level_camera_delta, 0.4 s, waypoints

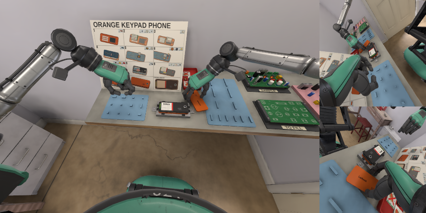R 165 417 363, 6 100 0, -97 6 -24, 52, tips 15 14 124, 24 80 125, 7 81 125, -10 42 56, -22 42 51. L -146 333 306, 0 100 1, -100 0 1, 5, tips 18 -33 107, 18 -62 108, 6 -43 74, -10 -40 66, -21 -39 59. Base. Head 5 46. Camera 432, -1 80 60, 100 1 0

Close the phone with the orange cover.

R500501500500500500520t500486499i500507500m500506500r500498506l501497507 L500500500500500500501t500501500i500500500m500500500r500500500l499500500 B500500500
